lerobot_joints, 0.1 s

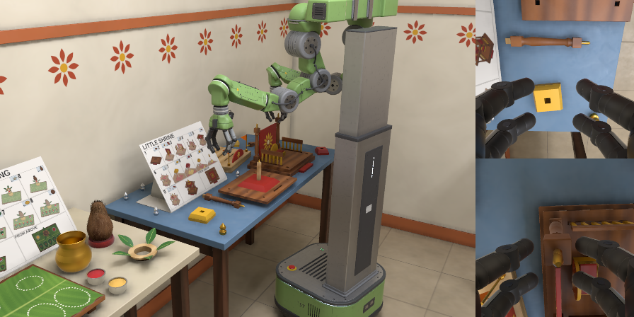R joints -21 -25 78 51 126 131 -42, 449 -81 204, 2 -10 -99, -97 -24 1, 37, tips 18 -26 146, 18 27 146, -18 24 146, -18 -24 146. L joints 75 -26 80 59 60 -148 -1, 181 563 255, 0 0 -100, -97 -24 0, 37, tips 19 27 147, 18 -26 147, -18 -26 147, -18 26 147. Torso joints 779. Base. Camera -1184 1826 895, 67 -66 -34, -70 -71 0
{"right_j1.pos": -21.3, "right_j2.pos": -25.0, "right_j3.pos": 77.5, "right_j4.pos": 50.7, "right_j5.pos": 125.9, "right_j6.pos": 131.3, "right_j7.pos": -41.9, "right_grip.pos": 29, "right_thumb_x.pos": 18.2, "right_thumb_y.pos": -26.3, "right_thumb_z.pos": 146.2, "right_index_x.pos": 18.4, "right_index_y.pos": 26.8, "right_index_z.pos": 146.4, "right_middle_x.pos": -18.4, "right_middle_y.pos": 24.5, "right_middle_z.pos": 146.5, "right_ring_x.pos": -18.4, "right_ring_y.pos": -24.5, "right_ring_z.pos": 146.1, "left_j1.pos": 74.8, "left_j2.pos": -26.0, "left_j3.pos": 79.6, "left_j4.pos": 58.9, "left_j5.pos": 60.3, "left_j6.pos": -147.9, "left_j7.pos": -0.7, "left_grip.pos": 29, "left_thumb_x.pos": 18.8, "left_thumb_y.pos": 26.6, "left_thumb_z.pos": 147.0, "left_index_x.pos": 18.4, "left_index_y.pos": -26.4, "left_index_z.pos": 146.9, "left_middle_x.pos": -18.4, "left_middle_y.pos": -26.1, "left_middle_z.pos": 146.6, "left_ring_x.pos": -18.4, "left_ring_y.pos": 26.0, "left_ring_z.pos": 146.7, "t1.pos": 779.1, "forward.pos": 0.0, "left.pos": 0.0, "turn_left.pos": 0.0}

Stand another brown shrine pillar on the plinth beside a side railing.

{"right_j1.pos": -21.6, "right_j2.pos": -25.7, "right_j3.pos": 82.0, "right_j4.pos": 49.4, "right_j5.pos": 122.9, "right_j6.pos": 135.7, "right_j7.pos": -44.9, "right_grip.pos": 30, "right_thumb_x.pos": 18.2, "right_thumb_y.pos": -26.4, "right_thumb_z.pos": 146.2, "right_index_x.pos": 18.4, "right_index_y.pos": 26.9, "right_index_z.pos": 146.3, "right_middle_x.pos": -18.4, "right_middle_y.pos": 26.0, "right_middle_z.pos": 146.6, "right_ring_x.pos": -18.4, "right_ring_y.pos": -25.7, "right_ring_z.pos": 146.4, "left_j1.pos": 74.8, "left_j2.pos": -26.0, "left_j3.pos": 79.6, "left_j4.pos": 59.0, "left_j5.pos": 60.3, "left_j6.pos": -147.9, "left_j7.pos": -0.7, "left_grip.pos": 29, "left_thumb_x.pos": 18.8, "left_thumb_y.pos": 26.4, "left_thumb_z.pos": 147.0, "left_index_x.pos": 18.4, "left_index_y.pos": -26.7, "left_index_z.pos": 146.8, "left_middle_x.pos": -18.4, "left_middle_y.pos": -26.2, "left_middle_z.pos": 146.5, "left_ring_x.pos": -18.4, "left_ring_y.pos": 25.3, "left_ring_z.pos": 146.6, "t1.pos": 779.1, "forward.pos": 0.0, "left.pos": 0.0, "turn_left.pos": 0.0}
